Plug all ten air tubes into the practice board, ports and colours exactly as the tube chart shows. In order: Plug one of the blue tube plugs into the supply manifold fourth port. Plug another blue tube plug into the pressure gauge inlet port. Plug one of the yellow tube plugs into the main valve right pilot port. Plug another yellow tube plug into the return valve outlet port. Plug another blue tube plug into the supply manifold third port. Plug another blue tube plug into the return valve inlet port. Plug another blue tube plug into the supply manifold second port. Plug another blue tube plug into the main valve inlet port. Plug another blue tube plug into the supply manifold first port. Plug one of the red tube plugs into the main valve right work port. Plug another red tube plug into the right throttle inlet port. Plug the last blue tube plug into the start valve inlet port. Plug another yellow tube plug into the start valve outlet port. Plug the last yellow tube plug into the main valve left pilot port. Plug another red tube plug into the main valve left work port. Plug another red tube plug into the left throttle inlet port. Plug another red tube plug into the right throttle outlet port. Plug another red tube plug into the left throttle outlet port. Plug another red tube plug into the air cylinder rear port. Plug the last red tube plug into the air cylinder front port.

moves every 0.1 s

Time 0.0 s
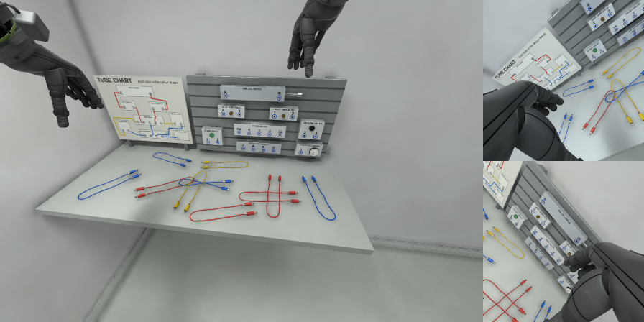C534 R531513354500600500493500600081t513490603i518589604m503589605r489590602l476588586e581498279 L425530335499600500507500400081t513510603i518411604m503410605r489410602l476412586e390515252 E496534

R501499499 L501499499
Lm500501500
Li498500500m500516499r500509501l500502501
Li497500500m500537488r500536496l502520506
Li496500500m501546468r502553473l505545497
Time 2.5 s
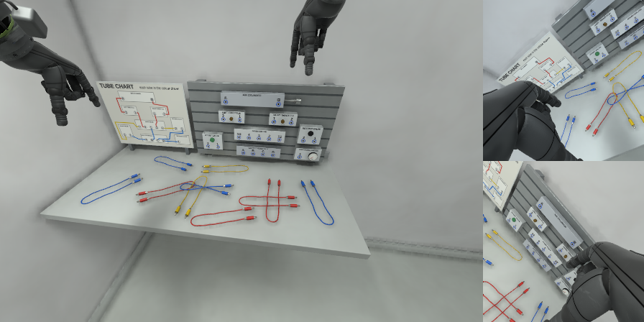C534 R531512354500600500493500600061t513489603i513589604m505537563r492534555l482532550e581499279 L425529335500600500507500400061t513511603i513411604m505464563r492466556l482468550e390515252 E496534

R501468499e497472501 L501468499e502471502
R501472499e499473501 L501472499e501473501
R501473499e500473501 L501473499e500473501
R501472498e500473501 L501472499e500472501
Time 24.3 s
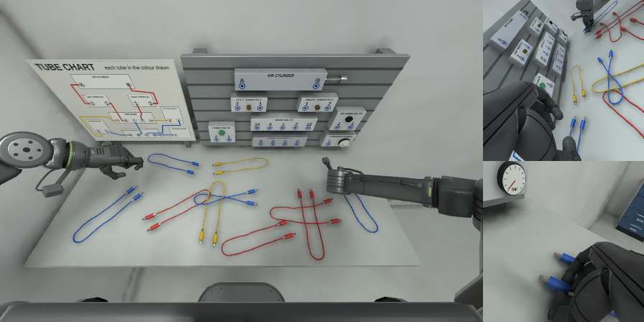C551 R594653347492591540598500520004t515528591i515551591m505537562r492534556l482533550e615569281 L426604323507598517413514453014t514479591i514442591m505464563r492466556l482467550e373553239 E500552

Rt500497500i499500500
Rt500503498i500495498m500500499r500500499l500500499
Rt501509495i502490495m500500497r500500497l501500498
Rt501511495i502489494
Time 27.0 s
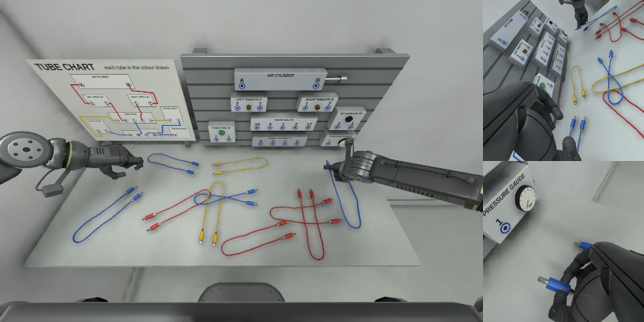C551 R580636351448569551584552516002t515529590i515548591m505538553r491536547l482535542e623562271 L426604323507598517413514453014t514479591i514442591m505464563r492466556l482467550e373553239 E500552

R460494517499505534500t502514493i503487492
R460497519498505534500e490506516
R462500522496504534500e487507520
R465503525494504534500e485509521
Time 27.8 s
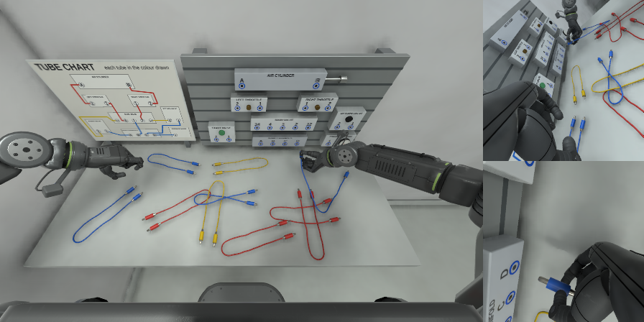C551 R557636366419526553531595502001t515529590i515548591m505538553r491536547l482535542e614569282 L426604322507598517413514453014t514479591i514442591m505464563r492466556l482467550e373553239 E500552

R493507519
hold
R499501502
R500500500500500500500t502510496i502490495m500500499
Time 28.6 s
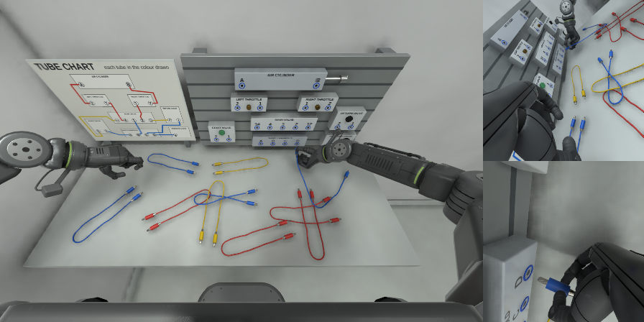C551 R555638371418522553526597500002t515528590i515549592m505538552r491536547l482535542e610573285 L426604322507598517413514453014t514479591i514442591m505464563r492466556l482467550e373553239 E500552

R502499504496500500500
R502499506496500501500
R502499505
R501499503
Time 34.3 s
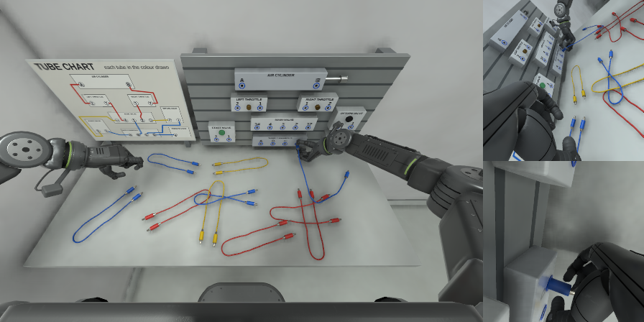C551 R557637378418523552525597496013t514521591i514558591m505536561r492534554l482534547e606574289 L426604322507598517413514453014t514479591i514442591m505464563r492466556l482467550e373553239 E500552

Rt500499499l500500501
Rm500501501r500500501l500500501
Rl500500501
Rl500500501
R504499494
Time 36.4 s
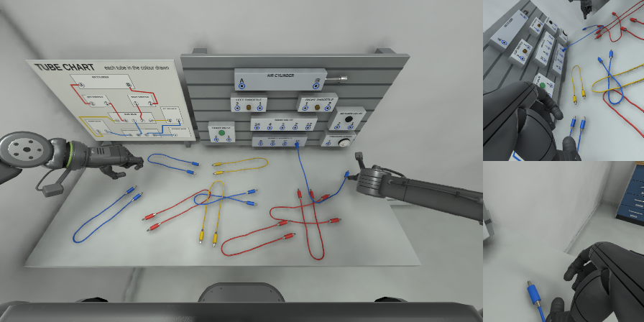C551 R607640343490585553599504512015t514520590i514558591m505537562r492534556l482533550e625563266 L426604323507598516413514453014t514479591i514442591m505464563r492466556l482467550e373553239 E500552

hold
hold
hold
hold
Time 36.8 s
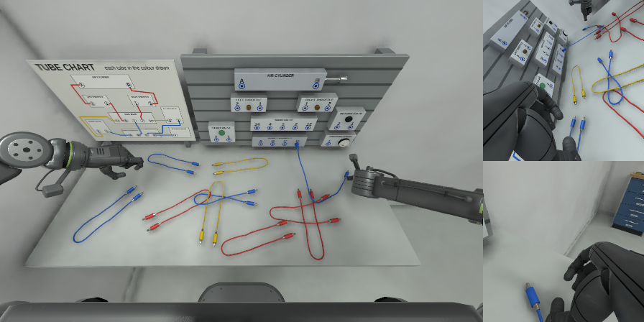C551 R608641344494585552599500512015t514520590i514558591m505537562r492534556l482533550e624564268 L426604323507598517413514453014t514479591i514442591m505464563r492466556l482467550e373553239 E500552

hold
hold
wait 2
R499504508
R499509517
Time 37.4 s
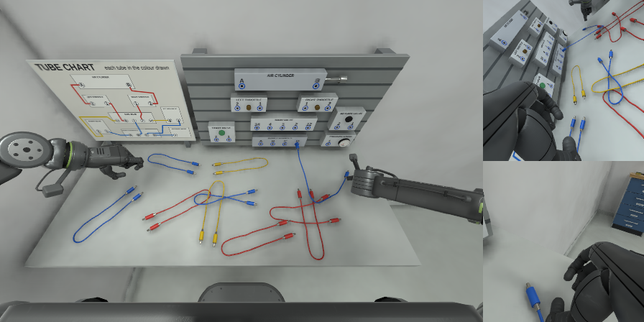C551 R608641344494585552599500511015t514520590i514558591m505537562r492534556l482533550e624564268 L426604323507598517413514453014t514479591i514442591m505464563r492466556l482467550e373553239 E500552

R498514522501500501500
R497517522
R498520517
R498521512
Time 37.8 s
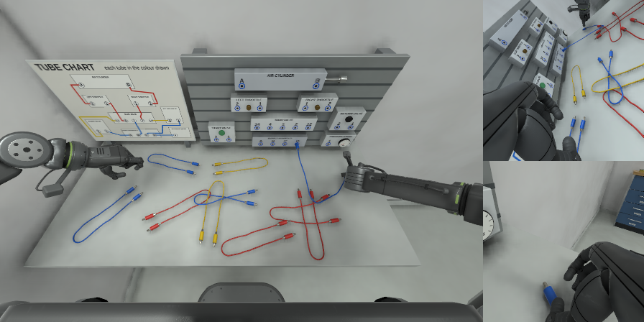C551 R607647351494585553599500511015t514520590i514558591m505537562r492534556l482533550e620568274 L426604323507598517413514453014t514479591i514442591m505464563r492466556l482467550e373553239 E500552

R499519507
R500515503
R500510501
hold
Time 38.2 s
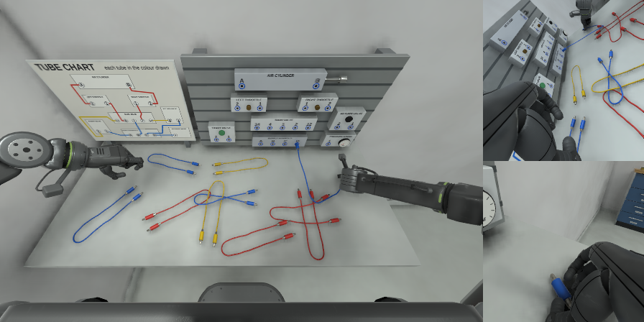C551 R607652353494585553599500511015t514520590i514558591m505537562r492534556l482533550e617571276 L426604322507598517413514453014t514479591i514442591m505464563r492466556l482467550e373553239 E500552

hold
hold
hold
Rt501505500i501495500
hold
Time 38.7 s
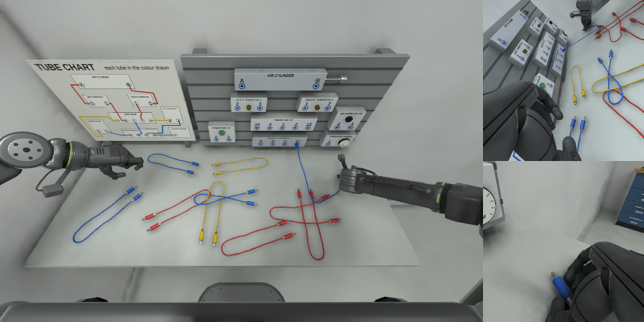C551 R607653354494585553599500511011t514523590i515556591m505537562r492534556l482533550e617571277 L426604323507598517413514453014t514479591i514442591m505464563r492466556l482467550e373553239 E500552

Ri500495500
Rt500502500i500495500
hold
Rt500500499i501498499
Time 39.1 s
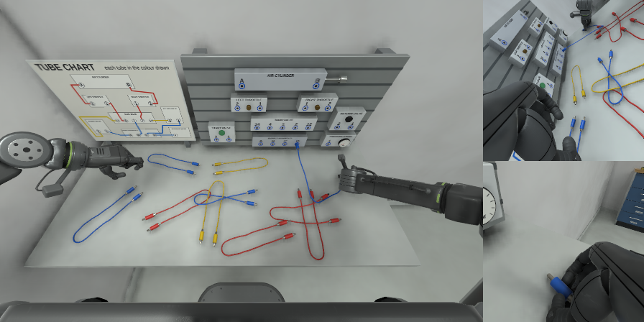C551 R607653354494585553599500511007t515525591i515551592m505537562r492534556l482533550e617571277 L426604323507598517413514453014t514479591i514442591m505464563r492466556l482467550e373553239 E500552

Rt500506496i501494496m500500498r500500498l500500498
Rt501512494i502489493m500500497
R500497499t501512495i502489494r500500497l501500498
R500493499t502512496i502489495m500500497l501500498
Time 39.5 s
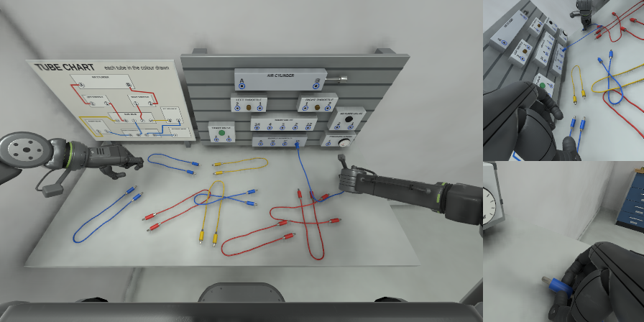C551 R607653354494585553599500511002t514528589i515549590m506537560r492534553l483533548e617571277 L426604322507598517413514453014t514479591i514442591m505464563r492466556l482467550e373553239 E500552

R500487499t502512495r500500498
R500482499t502513494i502487493m500500497r500500498l500500498
R500482499i501486492r500500498l500500498
R501487499t502514494m500500497r500500498
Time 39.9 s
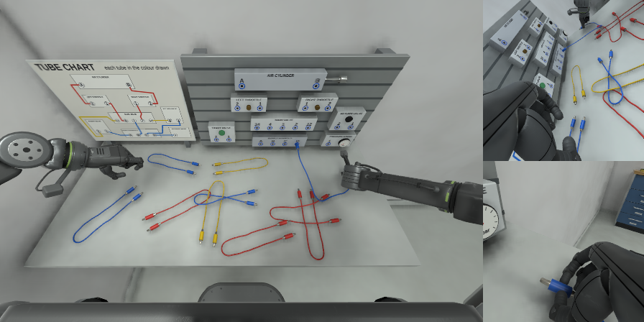C551 R607648353494585553599500511002t514529590i517548591m506537556r492534551l483533545e619569275 L426604323507598517413514453014t514479591i514442591m505464563r492466556l482467550e373553239 E500552

hold
Rt503514493m500500498r500500498l500501499
hold
Ri502486491m500501498r500501498l500501499
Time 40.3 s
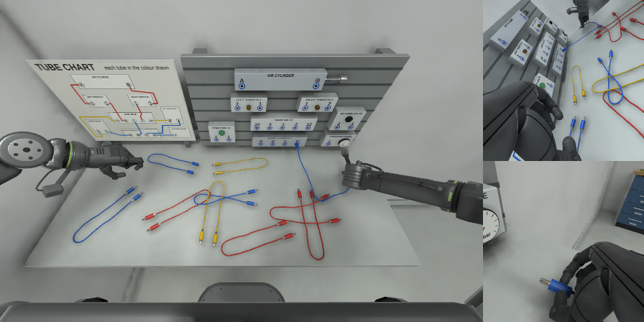C551 R607647353494585553599500511001t514529590i517549592m506537554r492534549l482534544e619569275 L426604323507598517413514453014t514479591i514442591m505464563r492466556l482467550e373553239 E500552

R500498499501500502500
R499491498502499510500
R498483496504499520500
R495477496505499527500r499501499l500501499
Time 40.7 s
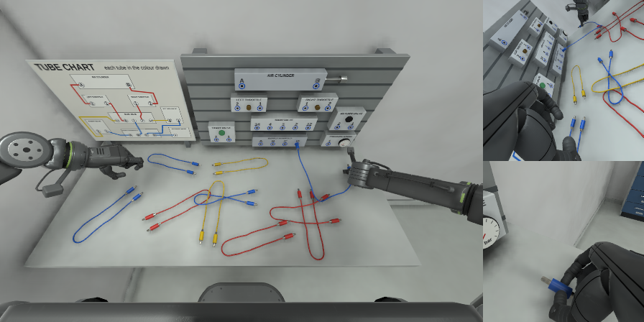C551 R606644353483582555598512512002t515529590i515548592m506538553r492535548l482534543e621567272 L426604322507598517413514453014t514479591i514442591m505464563r492466556l482467550e373553239 E500552

R492476496504499531500
R488479499503499533500
R486482502502500534500
R484485505501501534500
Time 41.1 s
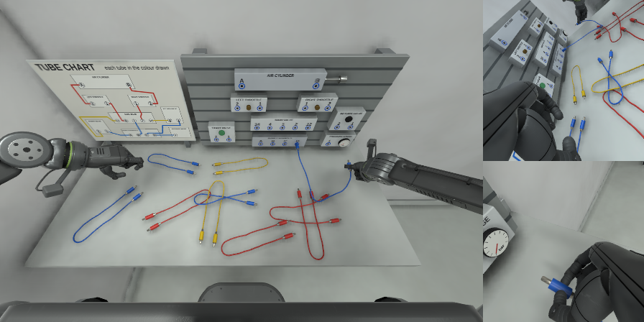C551 R601637353456569557588546513002t515529590i515548592m506538553r491535547l482535543e626563264 L426604323507598517413514453014t514479591i514442591m505464563r492466556l482467550e373553239 E500552

R483488507500501534500
R482491510499501534500e500494503
R482494513497501534500e496499511
R483497518496501533500
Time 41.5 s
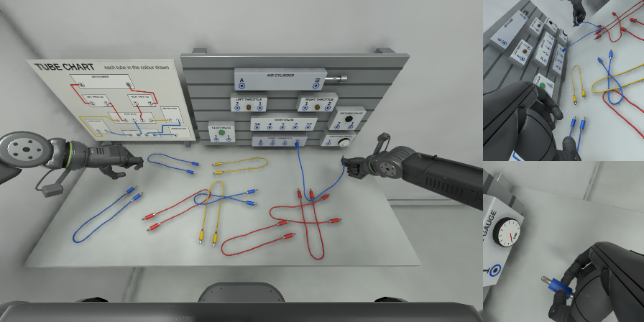C551 R595634356434550556565575510002t515529590i515548592m506538553r491535547l482535543e626561264 L426604323507598517413514453014t514479591i514442591m505464563r492466556l482467550e373553239 E500552

R484501521494501532500
R486505526493500532500
R487508529493500531500
R489510533494500525500
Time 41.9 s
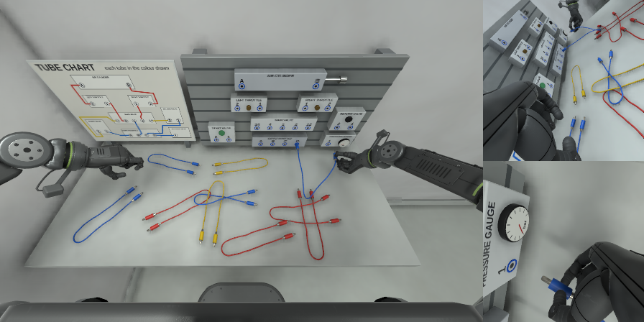C551 R590636365421529553536593502002t515529590i515548592m506538553r491535547l482535543e622567271 L426604323507598517413514453014t514479591i514442591m505464563r492466556l482467550e373553239 E500552

R492511533497500516500
R495509525498500508500
hold
R499502504500501501500
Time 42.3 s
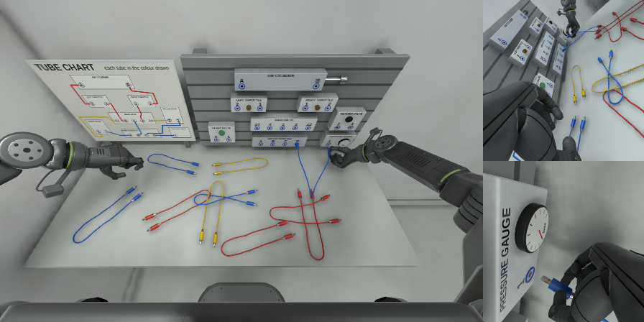C551 R588639372418522552526597500002t515529590i515548592m506538553r491535547l482535543e614574280 L426604322507598517413514453014t514479591i514442591m505464563r492466556l482467550e373553239 E500552

hold
R500499499
hold
hold
hold
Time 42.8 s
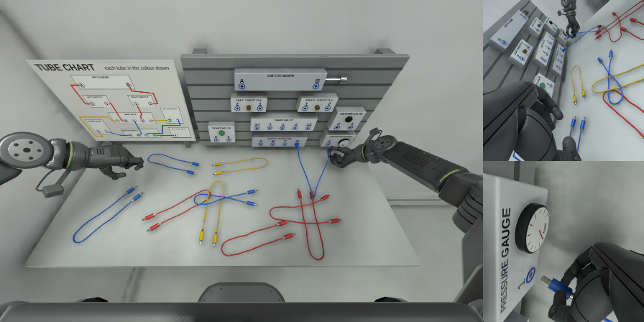C551 R588639373418522553526597500002t515529590i515548592m506538553r491535547l482535543e613574280 L426604322507598517413514453014t514479591i514442591m505464563r492466556l482467550e373553239 E500552

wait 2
R499498501
R498497504
R498497505
R499498505
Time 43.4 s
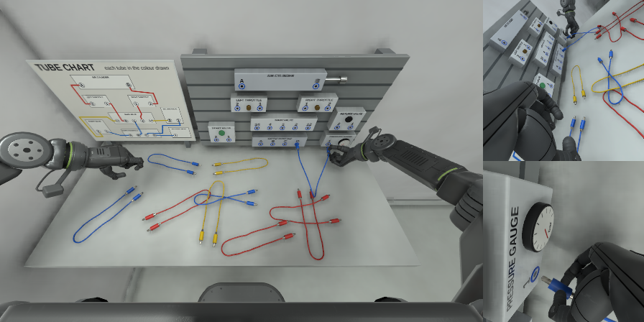C551 R588638374418522553526597500002t515529590i515548592m506538553r491535547l482535543e613574281 L426604322507598517413514453014t514479591i514442591m505464563r492466556l482467550e373553239 E500552

hold
R500499501
hold
hold
R501499501t503514493r500501500
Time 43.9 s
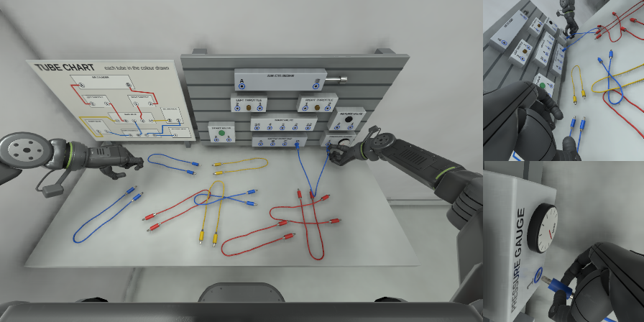C551 R588638375418522553526597500002t515529590i515548592m506538553r491535547l482535543e612575282 L426604322507598517413514453014t514479591i514442591m505464563r492466556l482467550e373553239 E500552

R502498504
R502498505
R502498504
R503499502
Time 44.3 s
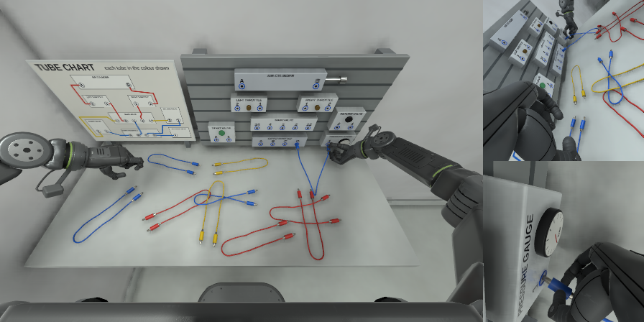C551 R588638376418522553526597500002t516529590i515548592m506538553r491536547l482535543e611575283 L426604322507598517413514453014t514479591i514442591m505464563r492466556l482467550e373553239 E500552

R504499501
R505498500
R505498500
hold
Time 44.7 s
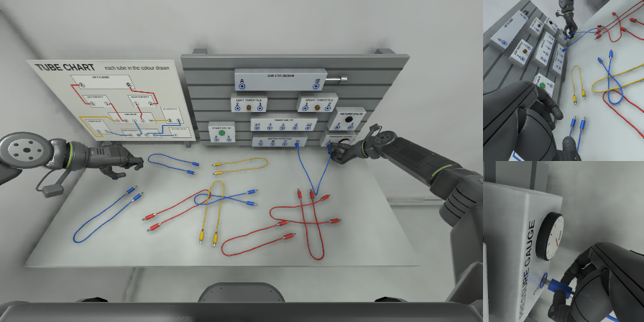C551 R590638377418522553526597500002t515529590i515548592m506538553r491536547l482535543e610575284 L426604322507598517413514453014t514479591i514442591m505464563r492466556l482467550e373553239 E500552

hold
R502499499
hold
hold
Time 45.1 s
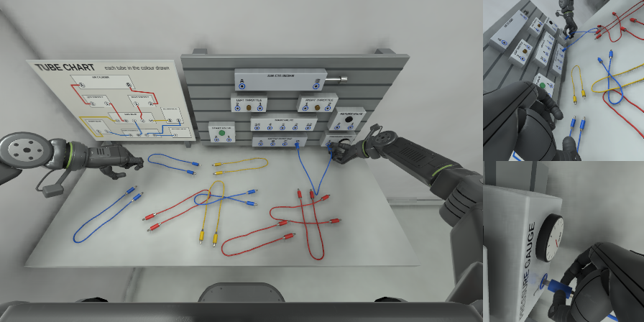C551 R590638376418522553526597500002t515529590i515548592m506538553r491536547l482535543e610575284 L426604322507598517413514453014t514479591i514442591m505464563r492466556l482467550e373553239 E500552

R503499500t503518490i504483487
R503500500t504519489i505482486
R503500502
R502500503
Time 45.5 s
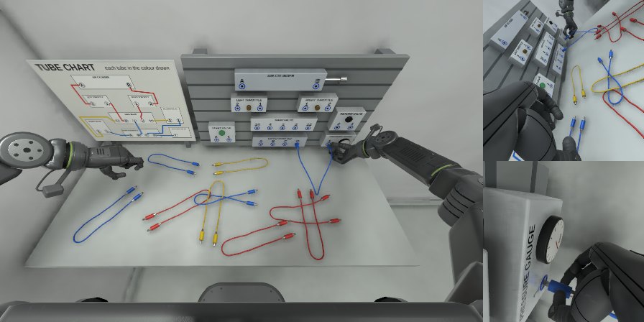C551 R590638377418522553526597500002t515529590i515548592m506538553r491536547l482535543e610575284 L426604323507598517413514453014t514479591i514442591m505464563r492466556l482467550e373553239 E500552

R502499504
R501499505
R501499506
R501498507
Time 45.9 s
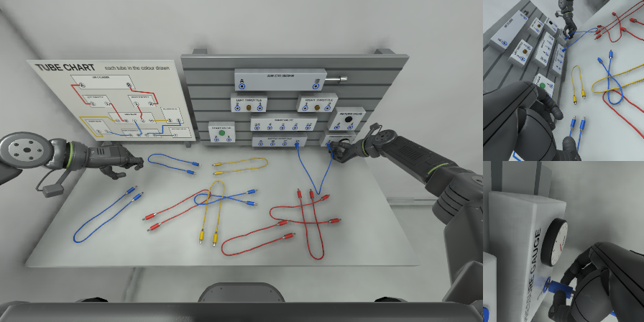C551 R590638378418522553526597500002t515529590i515548592m506538553r491536547l482535543e609576286 L426604323507598517413514453014t514479591i514442591m505464563r492466556l482467550e373553240 E500552

R501498507
R501498508
hold
hold
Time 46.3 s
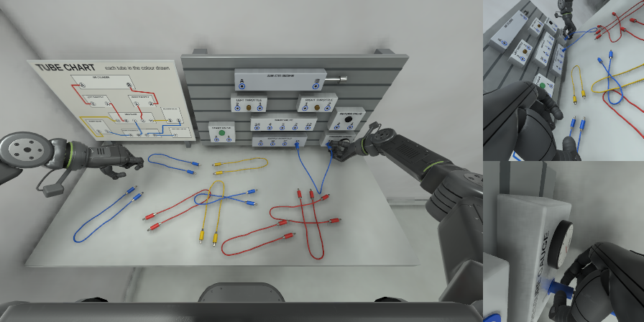C551 R591638380418522553526597500002t514529590i515548592m506538553r491536547l482535543e607576288 L426604323507598517413514453014t514479591i514442591m505464563r492466556l482467550e373553240 E500552

hold
hold
R501498500t505515492i504485489
R501498497t504511495i503488492
Rt504508496i502490493
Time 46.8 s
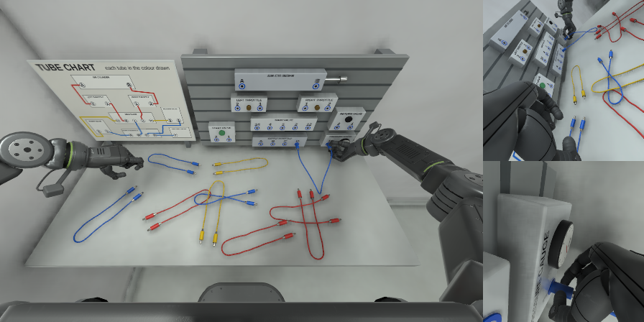C551 R591638380418522553526597500002t515529590i515548592m506538553r491536547l482535543e607576287 L426604323507598517413514453014t514479591i514442591m505464563r492466556l482467550e373553240 E500552

Rt504506498i502492495
Rt502505498i501493496
Rt501504498i501494496
Ri501495497
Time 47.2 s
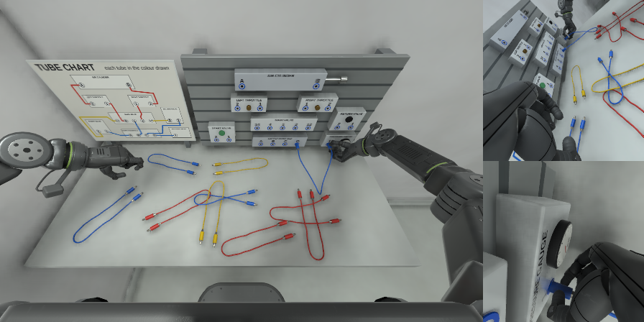C551 R591637379418522553526597500003t516528590i515549592m506538553r491536547l482535543e608576286 L426604322507598517413514453014t514479591i514442591m505464563r492466556l482467550e373553239 E500552

Rt500503498
Rt500502499i500497498
Rt500500501i500499500
Rt500499500i500501500
Rt500498500i500502500
Rt500497500i500502500
Rt500497500i499503500
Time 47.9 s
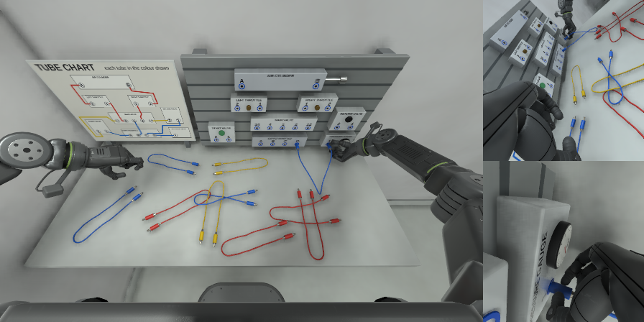C551 R591637379418522553526597500007t516525591i515551592m506538553r491536547l482535543e608576286 L426604322507598517413514453014t514479591i514442591m505464563r492466556l482467550e373553239 E500552

Rt499493500i499508500m500499504r500498502l500499503
Rt499495500m500498506r500498503
Rt499497500m500498506r500498506l500499505
Rt499500500m500500505
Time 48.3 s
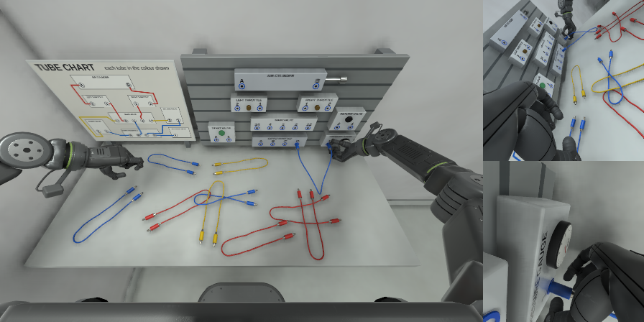C551 R591637379418522553526597500014t515520591i514558592m506536559r492534552l482534547e608576286 L426604322507598517413514453014t514479591i514442591m505464563r492466556l482467550e373553239 E500552

Rm500500504
Rr500500502l500500501
R503498494r500500502l500500501
R509497486
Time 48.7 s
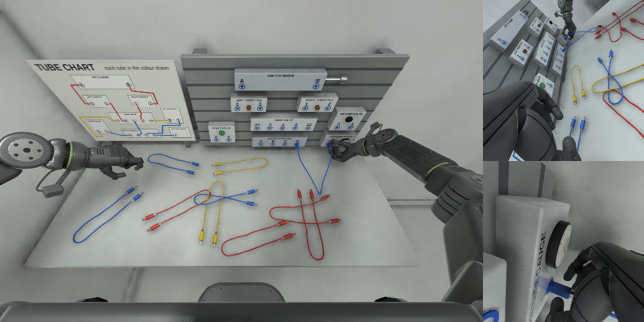C551 R591637378418522553526597500014t514521591i514559592m506536562r492534555l481534549e608576286 L426604322507598517413514453014t514479591i514442591m505464563r492466556l482467550e373553239 E500552

R515495476
R518494469500499499500l501500501
R515492458501495494500e532479466
R505489444502489485500e537469456
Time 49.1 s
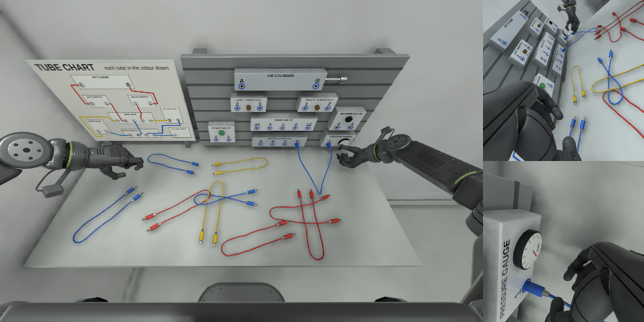C551 R596635368418525551529596501014t514521591i514559592m506536562r492534555l482533550e616572277 L426604322507598517413514453014t514479591i514442591m505464563r492466556l482467550e373553239 E500552

R487488435504483477500l500499500
R465487434507478471500
R445486444511475469500
R430486457514473471500
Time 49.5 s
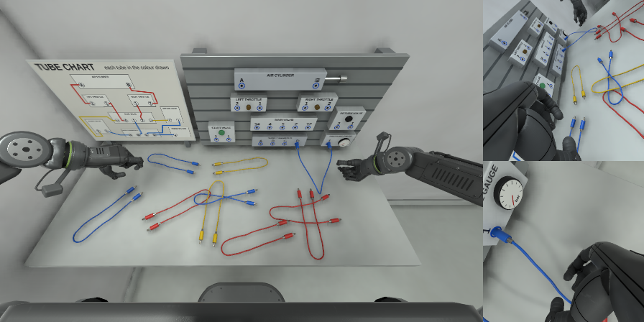C551 R586632348420548535556581518014t514521591i514559592m506536562r492534555l482533550e626561263 L426604323507598517413514453014t514479591i514442591m505464563r492466556l482467550e373553239 E500552

R421487470516473474500
R417489480518473477500
R415490488519474481500
R414491493519474483500e480514538
